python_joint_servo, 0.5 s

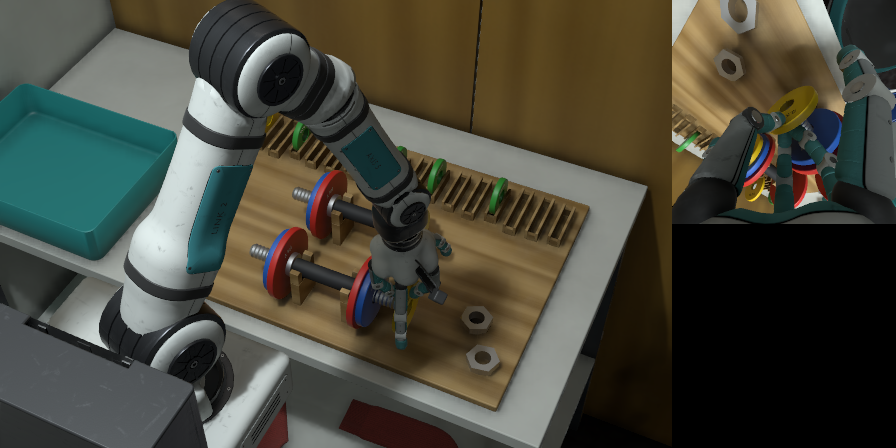R joints 22 22 132 13 18 -125, 457 -144 124, 17 0 -99, -1 100 0, 7, tips 0 -11 146, 90 -29 144, 6 10 146, -6 10 146, -89 -29 145. Torso joints 737. Base. Camera -482 -537 1354, 60 33 -73, 45 -89 -3
arm.servo_j([0.389, 0.383, 2.299, 0.223, 0.312, -2.174])
arm.gripper.move(0.007)
arm.move_thumb(0.000, -0.011, 0.146)
arm.move_index(0.090, -0.029, 0.144)
arm.move_middle(0.006, 0.010, 0.146)
arm.move_ring(-0.006, 0.010, 0.146)
arm.move_little(-0.089, -0.029, 0.145)
torso.move(0.737)
base.move(0.000, 0.000, 0.000)

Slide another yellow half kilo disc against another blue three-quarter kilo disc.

arm.servo_j([0.397, 0.386, 2.294, 0.443, 0.377, -2.370])
arm.gripper.move(0.010)
arm.move_thumb(0.000, 0.015, 0.125)
arm.move_index(0.090, -0.029, 0.145)
arm.move_middle(-0.006, -0.011, 0.129)
arm.move_ring(0.005, -0.012, 0.129)
arm.move_little(-0.090, -0.029, 0.145)
